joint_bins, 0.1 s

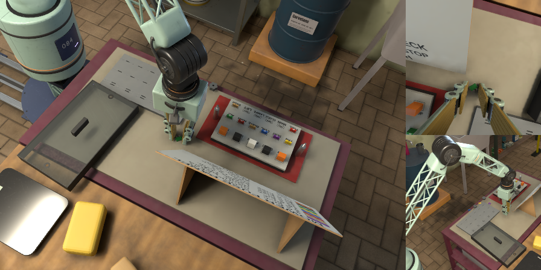R joints 19 39 96 0 45 -117, 795 -262 896, 0 0 -100, -99 -14 0, 29. Torso joints 26. Base. Camera 1022 -716 1800, -16 47 -87, 89 44 8

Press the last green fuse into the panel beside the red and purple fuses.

128 128 128 128 128 128 55 128 128 128 128
